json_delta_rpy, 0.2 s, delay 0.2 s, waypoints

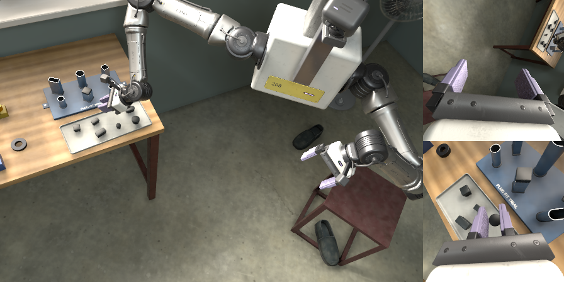R 254 -670 76, 16 -76 -63, -98 -21 0, 23. L 427 83 318, 17 -54 -83, -51 -77 39, 94. Camera 968 -264 1175, -53 2 -85, -22 96 16

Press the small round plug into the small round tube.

{"right": {"position": {"x": 3.5, "y": -89.0, "z": 27.3}, "rotation": {"roll": 0.0, "pitch": 0.0, "yaw": 5.4}, "grip": 0.00}, "left": {"position": {"x": 0.1, "y": -0.4, "z": -0.3}}}
